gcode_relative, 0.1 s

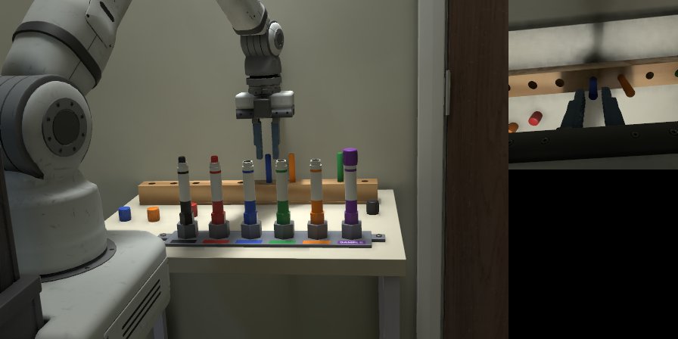R 617 -191 104, 0 0 -100, -1 -100 0, 22. Base. Camera -590 -374 353, 96 17 -23, 16 -99 -5

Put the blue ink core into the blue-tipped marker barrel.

G91 G1 X0.0 Y0.0 Z0.0 A0.0 B0.0 C0.0 S8.8
